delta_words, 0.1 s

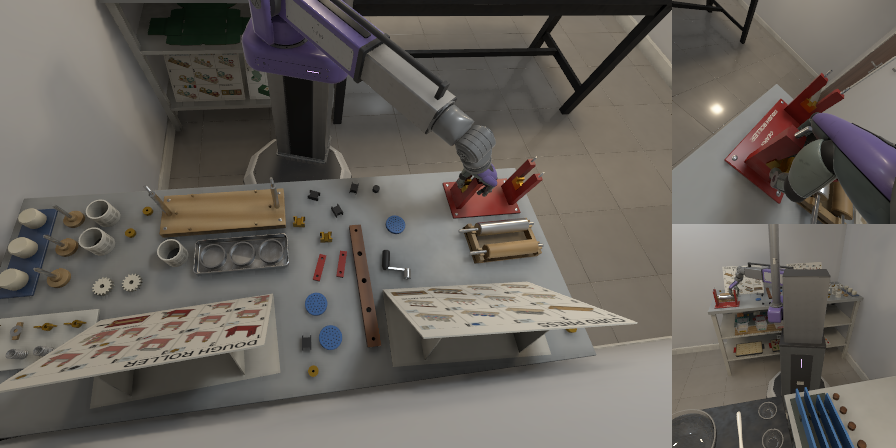R 437 757 505, -12 99 -2, 98 12 17, 19, tips 16 32 121, 21 66 123, 4 65 123, -13 83 120, -28 84 106. Base. Camera 1705, 6 90 43, 100 -7 0

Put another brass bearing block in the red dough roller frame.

R right 1 down 1 tipaway 0 close 2t500499500i500499500m500500501r500500500l500500500 B500500500
